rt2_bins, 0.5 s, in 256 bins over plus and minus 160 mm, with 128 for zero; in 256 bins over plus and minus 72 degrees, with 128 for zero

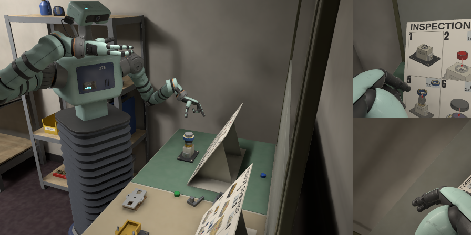R 492 -92 1461, -10 99 5, 97 11 -22, 81, tips 13 -10 103, 18 89 104, 3 90 105. L 354 397 1039, 54 -29 -79, -44 -90 3, 60, tips 13 10 103, 12 -87 104, 6 -36 62. Base. Camera 1325 -565 1589, -70 60 -38, 65 76 0

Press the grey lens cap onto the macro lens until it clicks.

1 128 128 128 128 128 128 0 128 128 128 128 128 128 128 128 128 128 128 128 128 128 128 68 128 128 128 128 128 128 128 128 128 128 128 128
